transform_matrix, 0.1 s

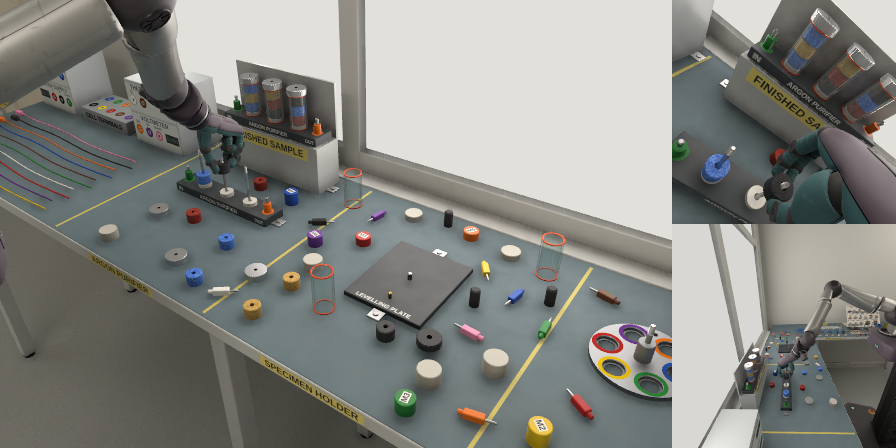R 603 223 95, -1 2 -100, 97 22 0, 22, tips 14 27 124, 24 64 126, 6 65 125, -10 43 56, -22 42 51. Base. Camera 103 -806 665, 51 66 -55, 78 -63 -4
matrix: -0.224 0.975 -0.007 0.603 0.974 0.224 0.017 0.223 0.018 -0.003 -1.000 0.095; gripper: 0.022; thumb: 0.014 0.027 0.124; index: 0.024 0.064 0.126; middle: 0.006 0.065 0.125; ring: -0.010 0.043 0.056; little: -0.022 0.042 0.051
base: 0.000 0.000 0.000

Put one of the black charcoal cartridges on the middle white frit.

matrix: -0.223 0.975 -0.006 0.603 0.975 0.223 0.017 0.222 0.017 -0.002 -1.000 0.059; gripper: 0.007; thumb: 0.016 0.042 0.120; index: 0.022 0.055 0.123; middle: 0.006 0.059 0.123; ring: -0.010 0.042 0.056; little: -0.021 0.042 0.052
